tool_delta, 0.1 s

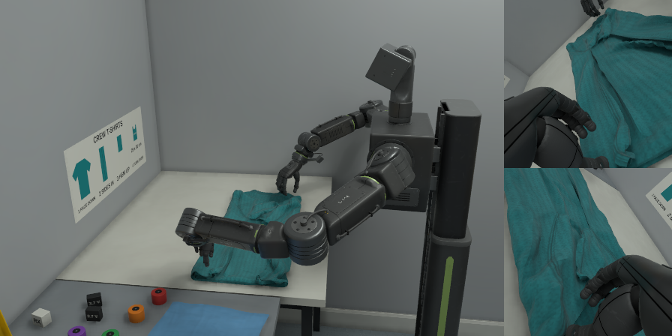R 125 721 1718, 0 100 0, -86 0 -50, 30, tips 13 18 105, 18 61 105, 3 61 105, -10 61 102, -24 63 92. L -142 707 1210, 1 99 12, -7 12 -99, 30, tips 13 -18 104, 18 -61 106, 4 -61 105, -10 -61 103, -23 -63 92. Base. Camera 775, -1 34 94, 100 3 0

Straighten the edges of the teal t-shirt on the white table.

R504497523500500500501t500500500i500500500m500500499r500500500l500500500 L483508508502500500501t500500500i500500500m500500500r500500500l500500500 B500500500
